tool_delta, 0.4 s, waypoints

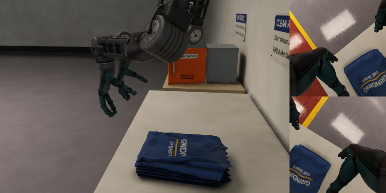R -41 328 1261, 69 71 -15, -69 70 16, 96, tips 15 -12 123, 21 105 124, 4 106 125, -13 106 122. L -83 328 1066, 68 72 -15, 70 -70 -16, 96, tips 15 12 123, 21 -101 126, 4 -106 125, -13 -107 122. Base. Camera 1419, 0 27 96, 100 0 0

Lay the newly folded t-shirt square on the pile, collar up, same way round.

R500498477492501500500t500501500i500500500m500500500r500500500 L501502476508500500500t500500500i500496498m500500500r500500499 B500500500
